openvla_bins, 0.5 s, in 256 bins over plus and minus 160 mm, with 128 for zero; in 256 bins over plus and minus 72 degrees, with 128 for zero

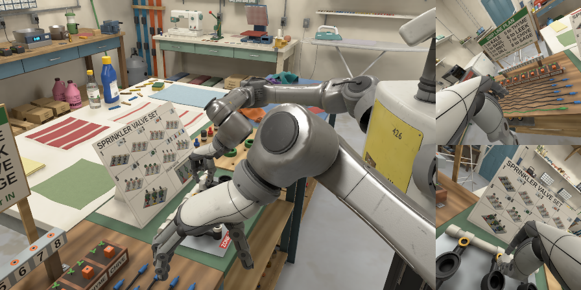R -50 114 1102, 0 89 46, -85 -25 47, 9, tips 16 33 134, 17 67 136, 7 48 68, -11 46 60. L -17 171 517, 0 89 46, 100 -1 4, 104, tips 9 10 133, 25 -112 135, 7 -113 135, -11 -113 131. Base. Camera 1567, 1 -89 -46

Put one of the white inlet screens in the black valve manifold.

118 174 65 128 128 128 0 128 128 129 128 128 128 128 128 128 128 128 128 128 129 127 128 128 128 255 128 128 128 128 128 128 128 128 128 128 128 128 128 128 128
